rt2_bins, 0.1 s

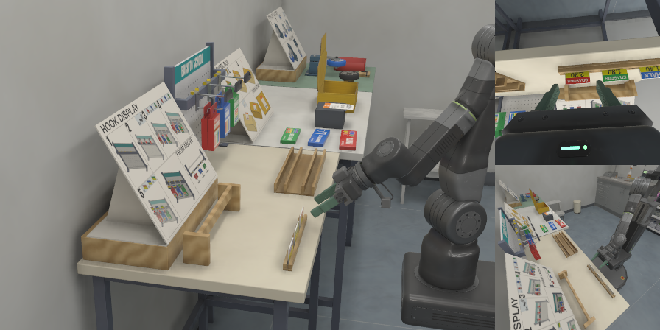R 400 110 867, 76 2 -65, -3 100 0, 72. Base. Camera 243 1537 1508, 22 -91 -35, -97 -24 1

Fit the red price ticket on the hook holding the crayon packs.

0 129 128 128 128 128 128 87 128 128 128
